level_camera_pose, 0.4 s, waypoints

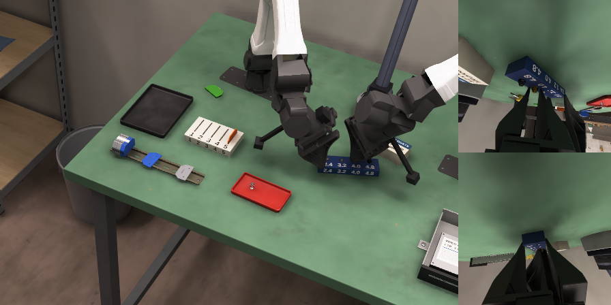R 279 1177 1273, 71 71 -2, 3 0 100, 40. L 364 1170 1274, -43 77 47, -75 -1 -67, 18. Camera 1204, 4 68 74, 100 -6 0
R570794568571571498503500600040 L591792568457577547425499433018

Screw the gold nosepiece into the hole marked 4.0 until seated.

R570794568571571498503500600030 L591792569435576501498499400018
